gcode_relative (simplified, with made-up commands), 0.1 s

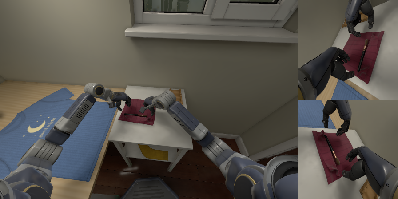R 517 -33 860, 0 0 -100, 90 44 0, 39, tips 15 20 124, 24 74 125, 6 74 125, -10 40 66, -22 39 59. L 557 125 861, 0 0 -100, -59 81 0, 39, tips 15 -20 125, 21 -74 125, 4 -74 126, -13 -74 122, -28 -76 109. Base. Camera 112 -4 1423, 67 -4 -74, -6 -100 0

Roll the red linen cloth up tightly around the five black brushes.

T1 G91 G1 X16.7 Y-6.3 Z0.0 A0.0 B0.1 C-3.8 S39.4
T2 G91 G1 X16.5 Y-2.3 Z0.0 A0.0 B0.1 C3.2 S39.2
